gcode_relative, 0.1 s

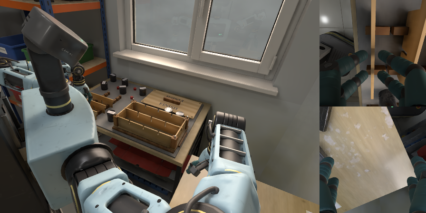R 363 -304 207, 0 0 -100, 0 100 0, 112, tips 19 -66 131, 19 66 131, -19 66 131, -19 -66 131. L 188 486 90, 0 0 -100, 86 51 0, 14, tips 19 15 131, 19 -15 131, -19 -15 131, -19 15 131. Base. Camera 35 -483 700, 49 67 -56, 83 -55 6

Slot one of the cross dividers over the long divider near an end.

T2 G91 G1 X-0.2 Y-0.9 Z-5.3 A0.0 B0.0 C0.0 S14.0
